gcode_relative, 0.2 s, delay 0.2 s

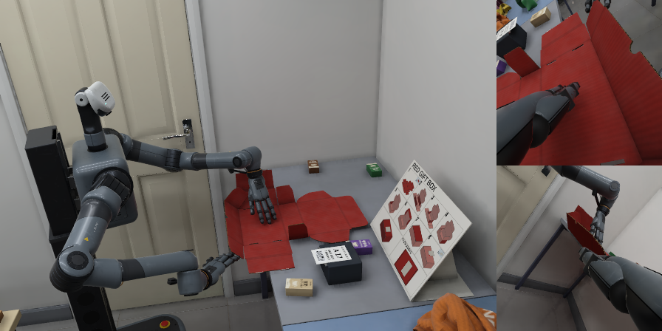R 332 -300 746, 28 27 -92, 68 62 38, 27, tips 58 103 74, 33 139 101, 6 153 101, -22 144 97. L 596 7 807, 0 33 -95, -6 94 33, 28, tips 58 -103 74, 33 -142 97, 6 -153 101, -22 -144 97. Base. Camera 74 -1518 1770, 28 86 -43, 93 -35 -8

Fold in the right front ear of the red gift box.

T1 G91 G1 X24.0 Y0.0 Z31.8 A-6.3 B5.9 C4.8 S27.0
T1 M100 (middle) 0.0 -0.2 1.5
T2 G91 G1 X0.0 Y0.0 Z0.0 A0.0 B0.0 C0.0 S13.0
